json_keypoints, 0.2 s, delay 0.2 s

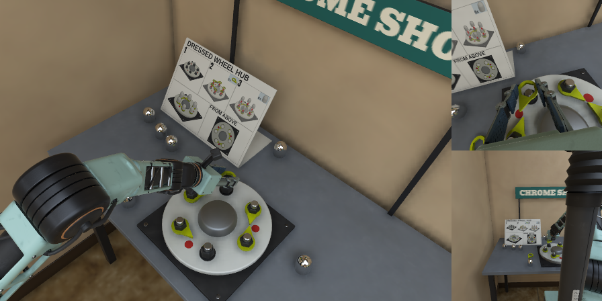R 727 28 125, 75 2 -67, 4 -100 1, 44. Base. Camera 236 -403 951, 50 45 -74, 71 -70 6
{"arm": {"points": [637.1, 25.1, 204.8, 725.5, 59.9, 124.7, 727.9, -4.4, 125.2]}, "base": [0.0, 0.0, 0.000]}

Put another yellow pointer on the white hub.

{"arm": {"points": [638.0, 26.3, 200.6, 725.8, 56.2, 119.7, 727.8, 1.7, 120.1]}, "base": [0.1, 0.0, 0.000]}
